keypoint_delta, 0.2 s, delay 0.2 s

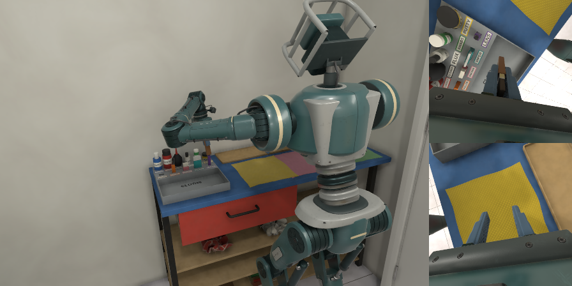R 218 578 1322, -58 81 -4, -15 -6 99, 43. L -69 500 1249, 14 99 -8, 56 -14 -81, 11. Base. Camera 685, -2 37 93, 100 6 0

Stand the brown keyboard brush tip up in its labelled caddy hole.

R496496502542521499535522498 L435500480474504510486499507 B500500500
